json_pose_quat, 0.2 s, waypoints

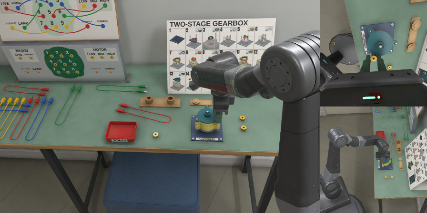R 526 12 89, 0 0 -100, 92 -39 0, 19. Base. Camera -88 352 861, 68 -15 -71, -29 -95 -8
{"arm": {"position": [0.526, 0.012, 0.089], "rotation": [0.001, -0.833, -0.553, 0.001], "gripper": 0.019}, "base": [0.000, 0.000, 0.000]}

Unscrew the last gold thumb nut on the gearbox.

{"arm": {"rotation": [0.001, -0.662, -0.750, 0.002], "gripper": 0.000}}
